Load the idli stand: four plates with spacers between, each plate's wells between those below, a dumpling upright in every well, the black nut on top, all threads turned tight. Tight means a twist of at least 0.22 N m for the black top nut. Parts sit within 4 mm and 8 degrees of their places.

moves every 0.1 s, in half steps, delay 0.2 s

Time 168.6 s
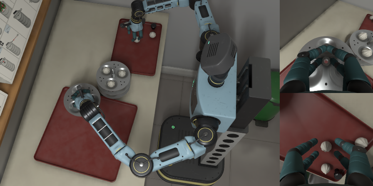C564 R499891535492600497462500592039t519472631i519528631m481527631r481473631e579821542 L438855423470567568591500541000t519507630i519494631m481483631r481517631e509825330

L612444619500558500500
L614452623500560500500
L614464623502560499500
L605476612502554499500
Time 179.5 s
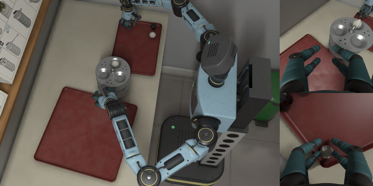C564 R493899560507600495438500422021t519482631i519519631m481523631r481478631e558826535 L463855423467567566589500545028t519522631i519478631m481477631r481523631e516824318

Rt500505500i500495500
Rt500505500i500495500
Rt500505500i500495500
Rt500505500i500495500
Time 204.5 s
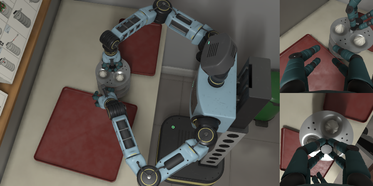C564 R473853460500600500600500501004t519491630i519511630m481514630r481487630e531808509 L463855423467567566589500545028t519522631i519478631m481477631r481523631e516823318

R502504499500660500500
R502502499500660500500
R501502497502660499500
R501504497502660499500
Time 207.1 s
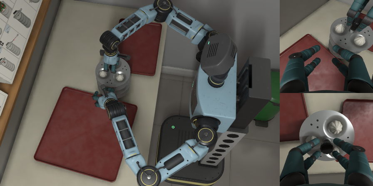C564 R473853460500600500487500401031t519477631i519524631m481523631r481477631e531805509 L463855422467567566589500545028t519522631i519478631m481477631r481523631e516823318

R503498501500336500500
R503498501500336500500
R503498501500336500500
R503500501500338500500
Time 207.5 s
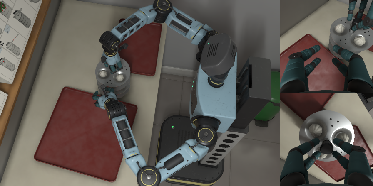C564 R473853460500600500568500426031t519477631i519524631m481523631r481477631e531806509 L463855422467567566589500545028t519522631i519478631m481477631r481523631e516823318

R503500501500338500500
R502500499500336500500
R502498499500336500500
R502500499500336500500
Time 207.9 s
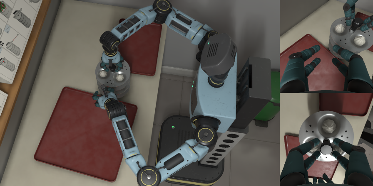C564 R473853460500600500600500506031t519477631i519524631m481523631r481477631e531808509 L463855422467567566589500545028t519522631i519478631m481477631r481523631e516823318

R503500501499336498500
R503498501499336498500
R503498501500336500500
R503498501498338501500e500500500
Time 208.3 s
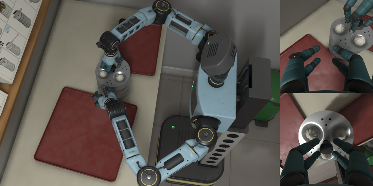C564 R473853460500600500558500582031t519477631i519524631m481523631r481477631e530809509 L463855422467567566589500545028t519522631i519478631m481477631r481523631e516823318

R503500501498338501500
R503500501499338498500
R503498501500336500500
R502498499500336500500
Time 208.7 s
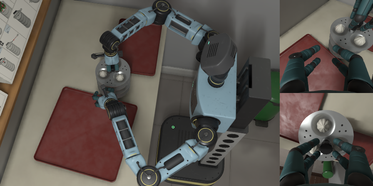C564 R473853460500600500473500596031t519477631i519524631m481523631r481477631e530810509 L463855422467567566589500545028t519522631i519478631m481477631r481523631e516823318

R502498499500336500500
R503500501499336498500
R503500501499340498500t500505500i500496500m500495500r500505500
R503500501499354498500
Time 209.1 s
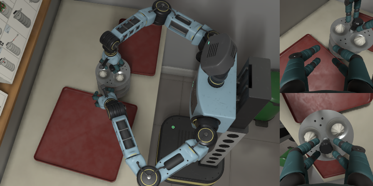C564 R473853460500600500413500549031t519477631i519524631m481523631r481477631e530810509 L463855422467567566589500545028t519522631i519478631m481477631r481523631e516823318

R502498499500378500500t500505500i500496500m500495500r500505500
R502498499500418500500t500505500i500496500m500495500r500505500
Rt500505500i500496500m500495500r500505500
R503500501t500505500i500496500m500495500r500505500
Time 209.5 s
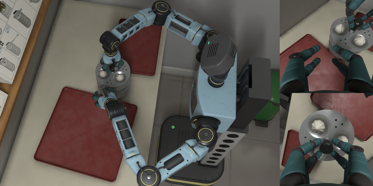C564 R473853460500600500409500460023t519481631i519520631m481519631r481481631e530811509 L463855422467567566589500545028t519522631i519478631m481477631r481523631e516823318

Rt500499500i500496500m500495500r500505500
Rt500499500i500496501m500499500r500501500
Rt500502499i500499500m500498499r500502499
R503500501500516500500t500507498i500495498m500493497r500507497
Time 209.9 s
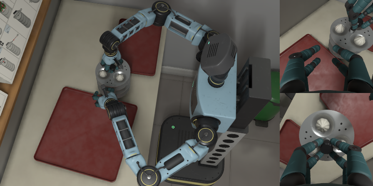C564 R473853460500600500418500443015t519485631i519517631m481515631r481485631e530812509 L463855422467567566589500545028t519522631i519478631m481477631r481523631e516823318

R503500501500546500500t500510497i500490495m500488495r500513495
R503500501500584500500t500507498i500491496m500490496r500511496
R503498501501620502500r500509497e499494498
R502498499501644502500t500506498i500491497m500490496
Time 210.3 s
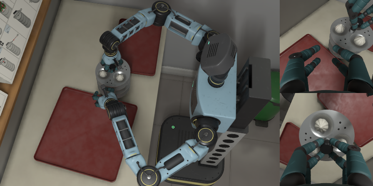C564 R473853460500600500414501449012t519487631i519515631m481513631r481488631e530812509 L463855422467567566589500545028t519522631i519478631m481477631r481523631e516823318

R502498499501658502500t500507497i500489496m500488495r500510496
R502498499501662502500t500508497i500488495m500487495r500512495
R503498501501664502500i500488495
R501498502501664502500t499508497i500488495e503490501
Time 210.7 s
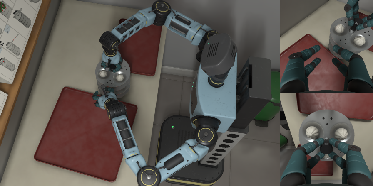C564 R473853460501600500404500528010t519487630i519514630m481512630r481488631e530811509 L463855422467567566589500545028t519522631i519478631m481477631r481523631e516823318

R501498502501664502500
R501498502501664502500
R501498502501664502500
R501498502501664502500
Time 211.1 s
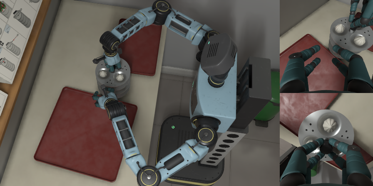C564 R473853460500600500461500592010t519488630i519514630m481512631r481489631e530810509 L463855422467567566589500545028t519522631i519478631m481477631r481523631e516823318

R501498502501664502500
R501498502501664502500
R501498502501664502500
R501498502501664502500
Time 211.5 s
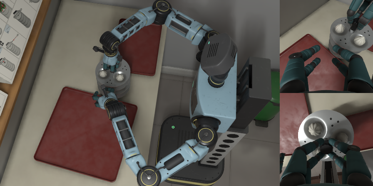C564 R473853460500600500537500593010t519488630i519513630m481512631r481489631e530809509 L463855422467567566589500545028t519522631i519478631m481477631r481523631e516823318

R501498502500664500500e501488497
R501498502500664500500
R502498503500664500500
R502498503501664502500
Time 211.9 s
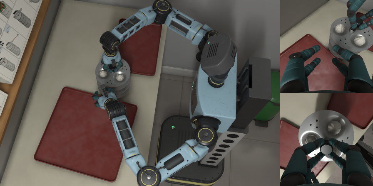C564 R473853460500600500598500518010t519488630i519514630m481512631r481489631e531808509 L463855422467567566589500545028t519522631i519478631m481477631r481523631e516823318

R504498502501664502500
R504498502500664500500
R503498501500664500500
R503498501500664500500
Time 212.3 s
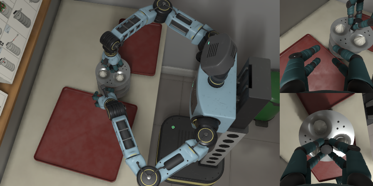C564 R473853460500600500576500435009t519488630i519514630m481512631r481489631e531807510 L463855422467567566589500545028t519522631i519478631m481477631r481523631e516823318

R503498501500664500500
R503498501500654500500t500504499i500494498m500493498r500506498
R503498501500636500500t500501500i500501500m500501500r500501500e500488496
R503498501500602500500t500498500i500502500m500502500r500498500
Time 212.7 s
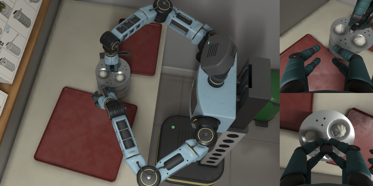C564 R473854460500600500497500400010t519488630i519514630m481512631r481489631e531806509 L463855422467567566589500545028t519522631i519478631m481477631r481523631e516823318

R503500501500562500500t500496500i500504500m500504500r500496500
Rt500490500i500509500m500510500r500489500
Rt499489500i500511500m500511500r500487500
Rt499493500i500507500m500508500
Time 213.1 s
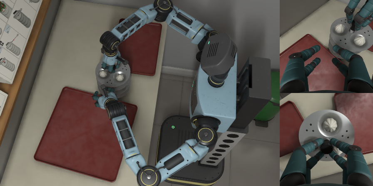C564 R473854460500600500446500416017t519484631i519517630m481515631r481486631e531804509 L463855422467567566589500545028t519522631i519478631m481477631r481523631e516823318

Rt500498500i500501500m500503500r500496500
R503498501500496500500
R503498501500470500500r500501500
R503498501500436500500
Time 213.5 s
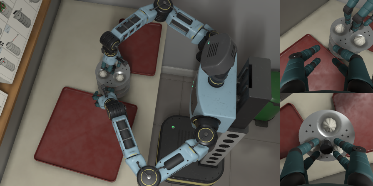C564 R473854460500600500444500417033t518476631i519525631m481524631r481475631e531804509 L463855422467567566589500545028t519522631i519478631m481477631r481523631e516823318

R502498499500396500500
R502498499500366500500
R502500499499348498500
R503500501499340498500
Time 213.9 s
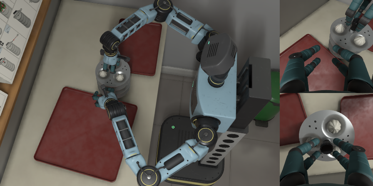C564 R473853460500600500468500405031t519476631i519523631m481524631r481476631e531805509 L463855422467567566589500545028t519522631i519478631m481477631r481523631e516823318

R503500501500336500500
R503498501500336500500
R503498501500336500500
R503500501500336500500
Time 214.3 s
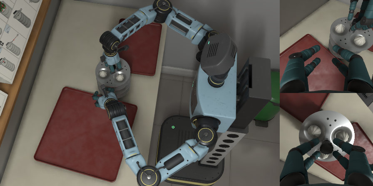C564 R473853460500600500559500419031t519476631i519523631m481524631r481476631e531806509 L463855422467567566589500545028t519522631i519478631m481477631r481523631e516823318

R502500499500336500500
R502500499500336500500e499502498
R503498501500338500500
R503498501500338500500
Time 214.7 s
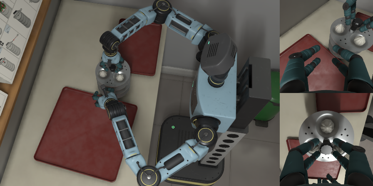C564 R473853460500600500599500484031t519476631i519523631m481524631r481476631e531808509 L463855422467567566589500545028t519522631i519478631m481477631r481523631e516823318

R503498501499338498500
R503500501499336498500
R502500499499336498500
R502498499498336501500
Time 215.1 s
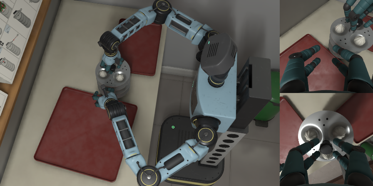C564 R473853460500600501567499575031t519476631i519523631m481524631r481476631e531808509 L463855422467567566589500545028t519522631i519478631m481477631r481523631e516823318

R503498501498336501500
R503498501498336501500
R503500501500336500500
R503500501500336500500
